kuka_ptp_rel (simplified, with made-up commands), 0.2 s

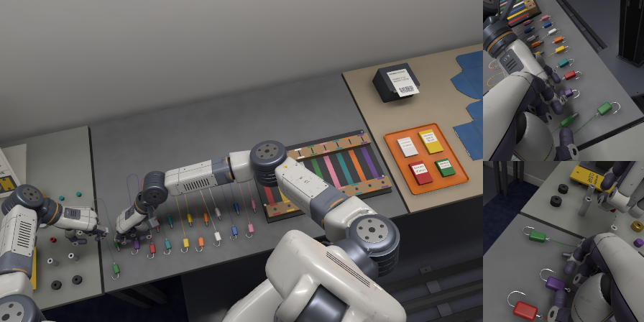R joints 66 3 -90 66 93 -44 -7, 497 182 824, -31 13 -94, 39 92 0, 12, tips 17 28 107, 18 66 108, 6 44 75, -10 40 66, -21 39 60. L joints 87 38 -109 57 133 -91 -93, 542 280 900, -27 15 -95, 37 93 4, 10, tips 18 -29 106, 18 -65 108, 6 -44 74, -10 -40 66, -22 -39 60. Torso joints 703. Base. Camera 77 97 1936, 36 -27 -89, -59 -81 0

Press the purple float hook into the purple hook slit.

R: PTP_REL {A1 -1.27, A2 -1.70, A3 -0.75, A4 -2.95, A5 0.41, A6 1.33, A7 -1.43}
R: GRIP(12.3)
L: PTP_REL {A1 -0.12, A2 -0.05, A3 -0.02, A4 -0.06, A5 -0.02, A6 0.10, A7 -0.06}
L: GRIP(10.0)
SET_torso({t1 1.3})
